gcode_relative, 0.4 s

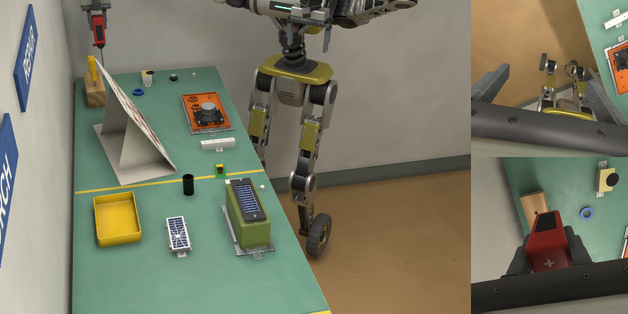R 323 -697 275, 0 0 -100, -72 69 0, 42. L 356 190 386, 0 0 -100, 0 -100 0, 110. Base. Camera 2006 805 1090, -74 -39 -54, -47 88 1

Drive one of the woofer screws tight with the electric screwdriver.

T1 G91 G1 X43.2 Y91.5 Z-1.3 A0.1 B0.3 C-0.8 S32.1
